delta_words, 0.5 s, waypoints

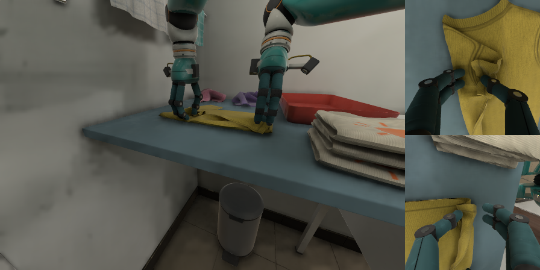R 138 85 298, -15 93 -35, -33 -38 -86, 36, tips 0 -27 145, 12 26 147, -12 26 146. L -42 100 410, 3 100 5, 62 -6 78, 28, tips 0 23 145, 12 -21 146, -12 -21 146. Base. Head 17 23. Camera 121, 0 39 92, 100 0 0

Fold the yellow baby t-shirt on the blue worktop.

R up 1 tipaway 0 close 1t500500500i500500500m500500500 L left 1 down 2 away 1 tipaway 3 tipright 2 open 3t500502500i500496501m500496501
